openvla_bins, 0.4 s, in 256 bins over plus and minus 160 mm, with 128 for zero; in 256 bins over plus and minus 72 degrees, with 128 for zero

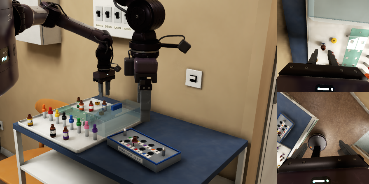R 11 33 748, -2 95 31, 5 31 -95, 110. L -172 9 1626, -2 95 31, -64 23 -74, 33. Base. Camera 620, 2 -95 -31

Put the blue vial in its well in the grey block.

128 128 128 128 128 128 255 127 132 131 128 128 128 77 128 128 128
